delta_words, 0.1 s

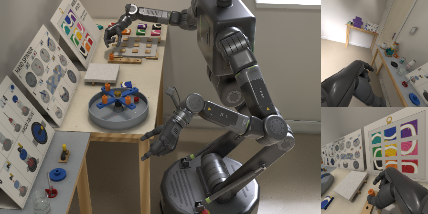R -240 1082 2100, 6 57 -82, -100 0 -7, 20, tips 15 22 124, 15 71 125, 6 44 74, -10 40 66, -21 39 59. L -53 996 1190, -82 57 -5, -5 0 100, 60, tips 15 4 124, 15 -98 125, 6 -43 75, -10 -40 66, -21 -39 60. Base. Camera 1162, 0 57 82, 100 0 0

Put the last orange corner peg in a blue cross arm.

R down 15 away 7 ccw 2 close 1t500500500i500499500m500500500r500500500l500500500 L right 0 open 1i500500500m500500500r500500500l500500500 B500500500
